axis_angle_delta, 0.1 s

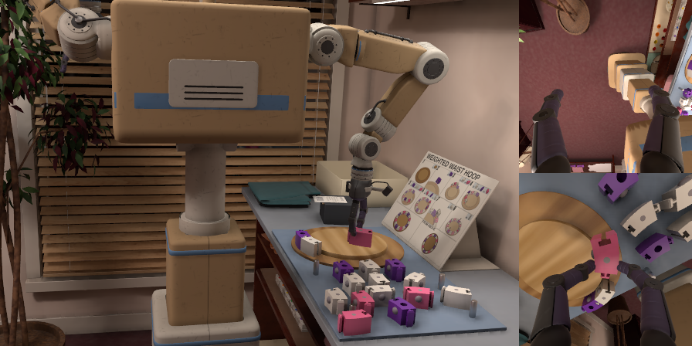R 78 -438 877, 1 1 -100, -76 65 0, 28, tips 0 -22 145, 0 23 146. L 297 279 1288, 0 0 -100, 0 -100 0, 126, tips 0 75 146, 0 -74 147. Base. Camera -1326 162 1390, 95 -21 -23, -21 -98 4

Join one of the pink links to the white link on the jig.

right position: 3.1 4.9 -0.1; rotation: 0.00 0.01 -1.00 6.7; gripper: 1.3; thumb: 0.0 3.2 -1.6; index: 0.0 -4.5 -2.7
left position: 0.0 0.0 0.0; rotation: -0.87 -0.50 0.01 0.1
base: 0.0 0.0 0.0
